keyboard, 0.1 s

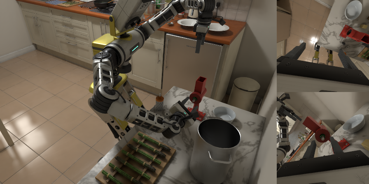R 240 605 747, 57 4 82, 66 58 -48, 48. L 321 435 1020, 0 100 0, -42 0 -91, 110. Base. Camera 1539, -1 58 81, 100 1 0

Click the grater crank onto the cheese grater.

R> a2 r2 s3 k7 q1 l5
